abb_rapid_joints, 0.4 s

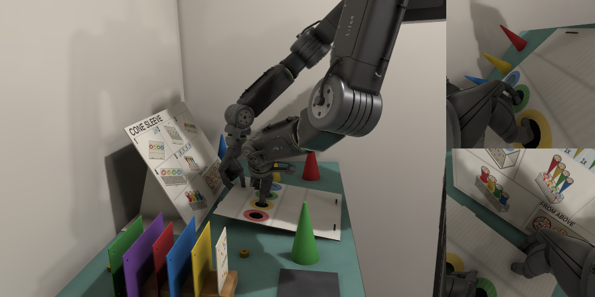R joints 48 9 -96 48 65 -44 45, 459 -24 44, -52 9 -85, 85 15 -50, 10, tips 13 29 105, 20 55 105, 5 48 106, -8 33 55, -18 33 50. L joints 8 16 -47 75 47 -39 -60, 371 19 26, 13 2 -99, -17 98 0, 17, tips 14 -18 91, 16 -58 92, 5 -38 52, -8 -36 47, -18 -35 43. Torso joints 945. Base. Camera 45 951 440, 41 -87 -26, -91 -41 -5
T_ROB_R: MoveAbsJ [48.4,8.8,-95.9,48.3,65.1,-44.5,44.7], vmax, fine, tool0;
T_ROB_R: g_MoveTo 10.2;
T_ROB_R: Set_thumb [13.0,28.6,104.7];
T_ROB_R: Set_index [19.9,55.2,105.3];
T_ROB_R: Set_middle [5.2,47.7,106.0];
T_ROB_R: Set_ring [-8.5,33.5,55.2];
T_ROB_R: Set_little [-17.8,32.5,50.2];
T_ROB_L: MoveAbsJ [8.2,16.0,-46.6,74.8,46.7,-39.4,-60.1], vmax, fine, tool0;
T_ROB_L: g_MoveTo 17.4;
T_ROB_L: Set_thumb [14.0,-18.1,91.3];
T_ROB_L: Set_index [16.1,-58.5,92.1];
T_ROB_L: Set_middle [5.3,-37.7,52.5];
T_ROB_L: Set_ring [-8.1,-35.9,47.4];
T_ROB_L: Set_little [-18.3,-35.1,43.1];
Set_torso [944.8];
Set_base [0.0,0.0,0.0];

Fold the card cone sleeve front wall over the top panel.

T_ROB_R: MoveAbsJ [48.4,8.8,-95.9,48.4,65.0,-44.5,44.7], vmax, fine, tool0;
T_ROB_R: g_MoveTo 0.0;
T_ROB_R: Set_thumb [15.0,50.4,95.2];
T_ROB_R: Set_index [17.9,43.0,101.9];
T_ROB_R: Set_middle [4.3,36.4,100.0];
T_ROB_R: Set_ring [-8.5,34.0,52.7];
T_ROB_R: Set_little [-17.3,33.0,48.1];
T_ROB_L: MoveAbsJ [8.3,16.1,-46.5,75.1,46.6,-39.6,-59.9], vmax, fine, tool0;
T_ROB_L: g_MoveTo 18.9;
T_ROB_L: Set_thumb [13.9,-16.5,91.4];
T_ROB_L: Set_index [15.9,-59.9,92.1];
T_ROB_L: Set_middle [5.3,-37.7,52.4];
T_ROB_L: Set_ring [-8.2,-36.0,47.3];
T_ROB_L: Set_little [-18.1,-35.1,43.0];
Set_base [-0.2,-0.2,0.0];
